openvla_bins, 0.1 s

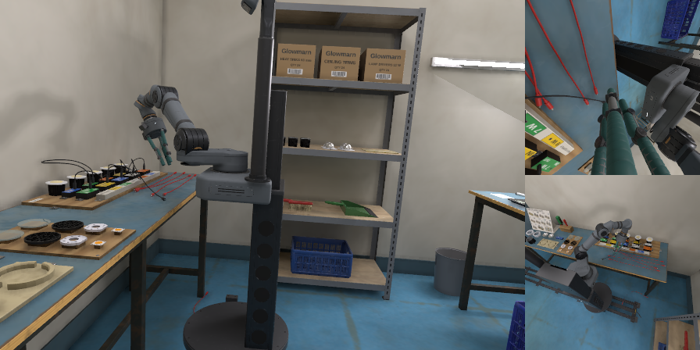R -426 -61 1631, 40 90 -17, 84 -29 45, 24. Base. Camera 1124, 6 -99 -16

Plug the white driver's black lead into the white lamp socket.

133 138 112 117 142 117 49 128 128 128
